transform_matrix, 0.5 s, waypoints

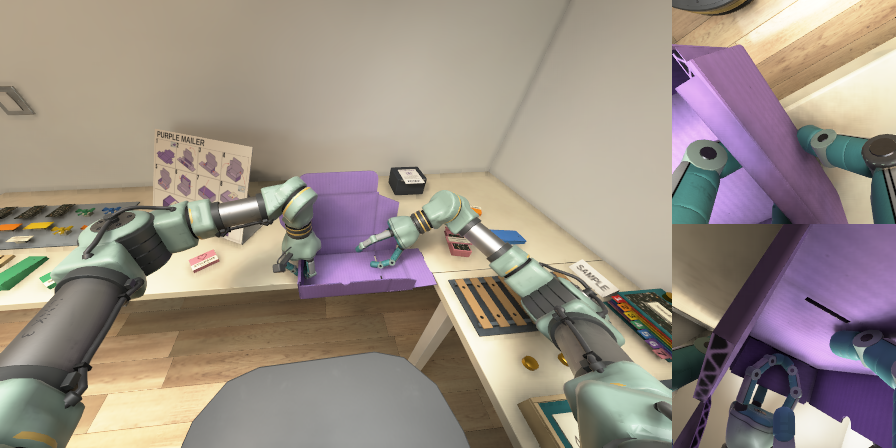R 532 -150 47, 4 82 -57, -100 5 1, 74, tips 0 -45 146, 39 22 147, -38 22 146. L 501 26 18, 0 0 -100, 4 100 0, 3, tips 0 19 144, 5 -1 140, -5 -1 139. Base. Head -7 40. Camera 109 -11 515, 76 -9 -65, -12 -99 0
right matrix: -0.033 -0.999 0.036 0.532 -0.571 0.048 0.820 -0.150 -0.820 0.006 -0.572 0.047; gripper: 0.074; thumb: 0.000 -0.045 0.146; index: 0.039 0.022 0.147; middle: -0.038 0.022 0.146
left matrix: -0.999 0.036 -0.002 0.501 0.036 0.999 0.001 0.026 0.002 0.001 -1.000 0.018; gripper: 0.003; thumb: 0.000 0.019 0.144; index: 0.005 -0.001 0.140; middle: -0.005 -0.001 0.139
base: 0.000 0.000 0.000
head: -0.122 0.700

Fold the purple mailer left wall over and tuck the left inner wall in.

right matrix: -0.027 -0.999 0.038 0.531 -0.573 0.047 0.818 -0.148 -0.819 0.000 -0.574 0.036; gripper: 0.093; thumb: 0.000 -0.042 0.146; index: 0.070 0.030 0.145; middle: -0.039 0.023 0.146
left matrix: -0.999 0.036 0.000 0.502 0.036 0.999 0.002 0.025 0.001 0.002 -1.000 0.019; gripper: 0.013; thumb: 0.000 0.024 0.145; index: 0.011 -0.006 0.142; middle: -0.011 -0.005 0.141
